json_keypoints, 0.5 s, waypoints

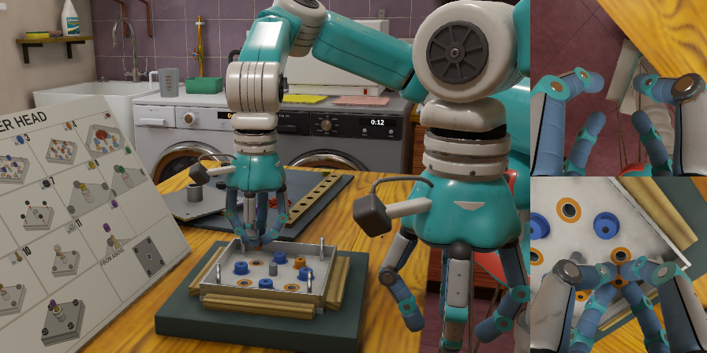R 462 -76 81, 0 0 -100, -43 -90 0, 9, tips 0 -11 121, 11 0 122, 0 12 121, -12 0 122. L 379 301 146, 1 0 -100, 88 -47 1, 38, tips 0 25 123, 25 0 123, 0 -26 123, -25 0 123. Base. Camera 606 666 383, -20 -94 -27, -98 21 -1
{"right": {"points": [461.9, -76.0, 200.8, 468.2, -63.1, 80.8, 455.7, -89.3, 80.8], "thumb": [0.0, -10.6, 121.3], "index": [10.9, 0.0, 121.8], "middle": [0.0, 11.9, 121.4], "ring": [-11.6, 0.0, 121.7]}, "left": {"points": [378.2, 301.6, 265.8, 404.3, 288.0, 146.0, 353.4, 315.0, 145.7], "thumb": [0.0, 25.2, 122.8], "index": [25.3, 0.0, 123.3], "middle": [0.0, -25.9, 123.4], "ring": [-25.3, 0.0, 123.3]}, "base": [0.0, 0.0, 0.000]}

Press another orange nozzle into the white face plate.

{"right": {"points": [463.8, -78.1, 172.1, 468.1, -69.3, 52.0, 459.6, -87.4, 52.1], "thumb": [0.0, 8.8, 108.0], "index": [-18.9, 0.0, 98.7], "middle": [0.0, -16.7, 99.5], "ring": [18.1, 0.0, 98.9]}, "left": {"points": [378.0, 301.7, 265.8, 404.4, 288.0, 146.0, 353.1, 315.2, 145.7], "thumb": [0.0, 25.3, 122.8], "index": [26.2, 0.0, 123.1], "middle": [0.0, -26.1, 123.1], "ring": [-26.2, 0.0, 123.1]}}
